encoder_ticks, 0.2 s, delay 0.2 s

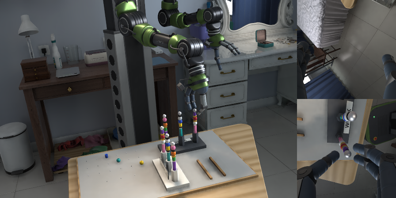R joints -4 25 59 -7 -58 -165, 632 -188 175, -22 3 -97, -96 15 22, 24, tips 0 -21 146, 12 20 146, -12 20 147. L joints 0 -18 119 -2 -100 -3, 438 224 246, 65 0 -76, -75 6 -65, 126, tips 0 75 145, 12 -74 147, -12 -74 147. Torso joints 820. Base. Camera 1452 -957 670, -77 52 -37, 59 81 -9
2005,2336,2723,1973,1386,167,24,0,-21,146,12,20,146,-12,20,147,2049,1842,3403,2026,912,2014,126,0,75,145,12,-74,147,-12,-74,147,820,0,0,2048

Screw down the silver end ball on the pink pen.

2005,2338,2715,1972,1393,168,18,0,-16,146,12,16,146,-12,15,147,2049,1842,3403,2026,912,2014,126,0,75,145,12,-74,147,-12,-74,147,820,0,0,2048
